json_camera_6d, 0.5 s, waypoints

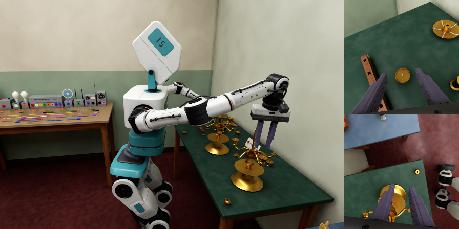R 371 123 811, -1 91 41, -98 -8 15, 32. L 329 57 1777, 10 51 86, 98 8 -17, 68. Base. Camera 741, 2 -94 -34
{"right": {"position": [0.371, 0.123, 0.811], "rotation": [-0.173, 0.405, -0.898, -0.985, -0.084, 0.152], "gripper": 0.032}, "left": {"position": [0.329, 0.057, 1.777], "rotation": [0.154, -0.857, 0.491, 0.983, 0.082, -0.165], "gripper": 0.068}, "base": [0.000, 0.000, 0.000]}

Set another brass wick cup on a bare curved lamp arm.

{"right": {"position": [0.371, 0.123, 0.811], "rotation": [-0.173, 0.405, -0.898, -0.985, -0.084, 0.152], "gripper": 0.032}, "left": {"position": [0.332, 0.101, 1.816], "rotation": [0.156, -0.857, 0.491, 0.983, 0.083, -0.166], "gripper": 0.068}, "base": [0.000, 0.000, 0.000]}
